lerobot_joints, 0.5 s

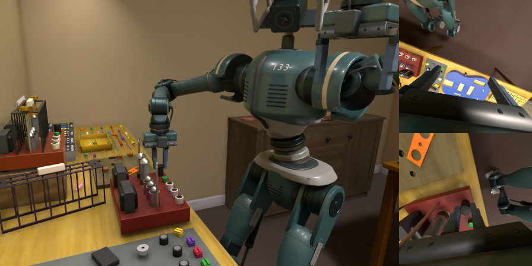R joints 63 61 -78 124 -107 87 166, 358 -234 77, 0 0 -100, -97 23 0, 24. L joints 23 126 11 122 -42 99 -148, 252 332 408, 0 0 -100, 0 100 0, 110. Torso joints 415. Base. Camera 767 612 437, -54 -80 -25, -83 56 2
{"right_j1.pos": 63.0, "right_j2.pos": 61.0, "right_j3.pos": -77.9, "right_j4.pos": 124.3, "right_j5.pos": -107.3, "right_j6.pos": 87.5, "right_j7.pos": 165.6, "right_grip.pos": 22, "left_j1.pos": 22.9, "left_j2.pos": 126.1, "left_j3.pos": 11.2, "left_j4.pos": 122.0, "left_j5.pos": -41.6, "left_j6.pos": 99.0, "left_j7.pos": -147.8, "left_grip.pos": 100, "t1.pos": 415.5, "forward.pos": 0.0, "left.pos": 0.0, "turn_left.pos": 0.0}

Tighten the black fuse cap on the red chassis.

{"right_j1.pos": 63.0, "right_j2.pos": 61.0, "right_j3.pos": -77.8, "right_j4.pos": 124.2, "right_j5.pos": -107.3, "right_j6.pos": 87.5, "right_j7.pos": 165.8, "right_grip.pos": 35, "left_j1.pos": 22.9, "left_j2.pos": 126.1, "left_j3.pos": 11.2, "left_j4.pos": 122.0, "left_j5.pos": -41.6, "left_j6.pos": 99.0, "left_j7.pos": -147.8, "left_grip.pos": 100, "t1.pos": 415.5, "forward.pos": 0.0, "left.pos": 0.0, "turn_left.pos": 0.0}
